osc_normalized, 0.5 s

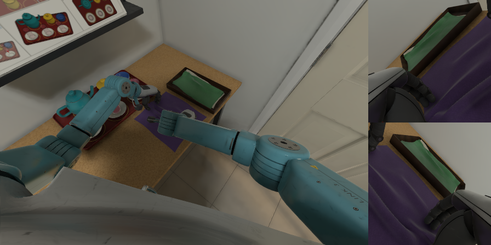R 448 102 15, 0 0 -100, 95 -31 0, 40, tips 15 20 124, 21 75 126, 4 75 125. L 531 281 15, 1 0 -100, -91 41 -1, 39, tips 15 -19 124, 21 -73 125, 4 -75 125. Base. Head 15 58. Camera 114 17 608, 51 14 -85, 26 -97 0

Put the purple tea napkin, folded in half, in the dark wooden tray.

[-0.003, -0.003, -0.003, 0.000, 0.000, 0.000, 0.81, 0.007, 0.146, -0.032, -0.001, -0.069, -0.021, -0.001, -0.043, -0.016, 0.002, 0.000, 0.004, 0.000, 0.000, 0.000, 0.80, 0.007, -0.147, -0.028, 0.000, 0.091, -0.017, 0.000, 0.041, -0.012, 0.000, 0.000, 0.000, 0.000, 0.000]
